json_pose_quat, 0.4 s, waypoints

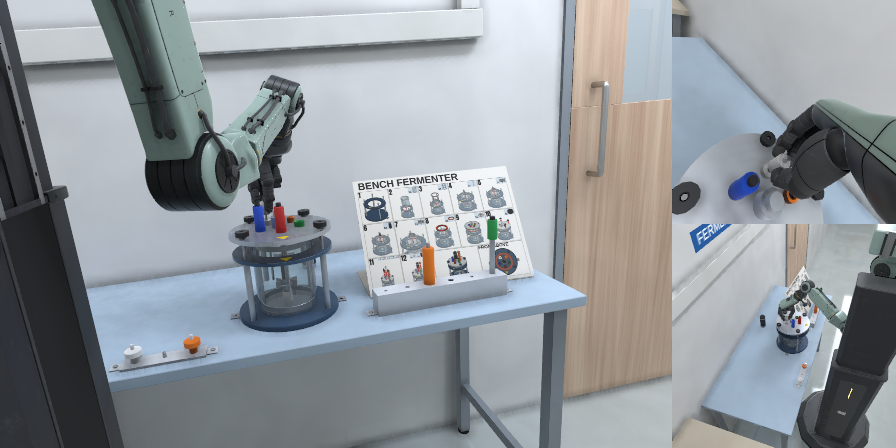R 208 475 251, -1 0 -100, -27 96 0, 12, tips 18 39 148, 31 71 150, 8 68 149, -13 51 68. Base. Camera 195 -532 439, 17 96 -24, 98 -19 -8
{"arm": {"position": [0.208, 0.475, 0.251], "rotation": [0.008, 0.136, -0.991, 0.001], "gripper": 0.012, "thumb": [0.018, 0.039, 0.148], "index": [0.031, 0.071, 0.150], "middle": [0.008, 0.068, 0.149], "ring": [-0.013, 0.051, 0.068]}, "base": [0.000, 0.000, 0.000]}

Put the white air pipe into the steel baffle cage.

{"arm": {"position": [0.209, 0.475, 0.237], "rotation": [0.006, 0.136, -0.991, -0.001], "gripper": 0.000, "thumb": [0.022, 0.057, 0.142], "index": [0.028, 0.058, 0.145], "middle": [0.007, 0.062, 0.146]}}
